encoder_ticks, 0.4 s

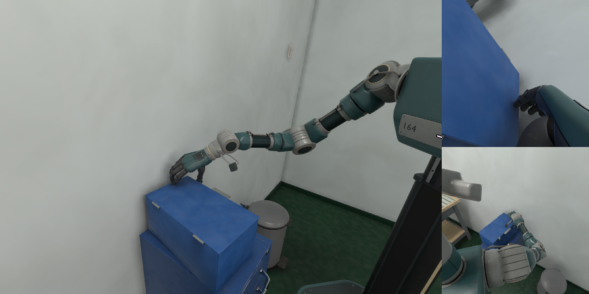R joints 25 32 -19 80 24 -45 -17, 669 -307 168, 32 -33 -89, 89 41 17, 84, tips 22 -4 125, 21 94 126, 4 96 125, -13 96 122, -28 97 106. Torso joints 690. Camera 687 415 612, -18 -90 -39, -98 17 6
2332,2413,1836,2955,2324,1538,1854,84,22,-4,125,21,94,126,4,96,125,-13,96,122,-28,97,106,690

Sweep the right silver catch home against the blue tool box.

2303,2498,1845,2998,2525,1592,1763,91,30,-8,124,21,100,126,4,102,125,-13,102,122,-28,102,104,690
